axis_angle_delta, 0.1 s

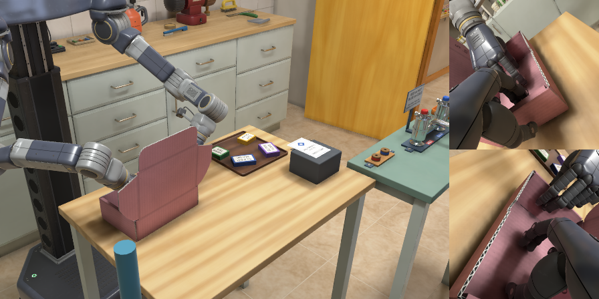R 535 -124 17, 6 0 -100, 7 100 1, 57, tips 16 11 124, 24 83 125, 6 83 125, -10 40 66, -21 39 59. L 532 14 43, 0 -18 -98, 7 98 -18, 25, tips 15 -27 124, 24 -67 126, 6 -67 125, -10 -38 71, -21 -39 59. Base. Camera 1305 -756 741, -53 70 -48, 79 61 1

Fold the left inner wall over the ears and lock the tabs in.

right position: -0.1 -0.1 -2.1; rotation: -0.70 0.71 0.04 0.5; gripper: 6.4; thumb: 0.1 -0.2 0.0; index: 0.1 1.0 0.0; middle: 0.0 0.0 0.0; ring: 0.0 0.0 0.0; little: 0.0 0.0 0.0
left position: 0.3 -0.1 -0.4; rotation: 1.00 0.00 0.00 6.5; gripper: 1.9; thumb: 0.0 -0.5 0.0; index: 0.0 0.1 0.0; middle: 0.0 0.0 0.0; ring: 0.0 -0.2 -0.5; little: -0.1 0.0 0.0
base: 0.0 0.0 0.0
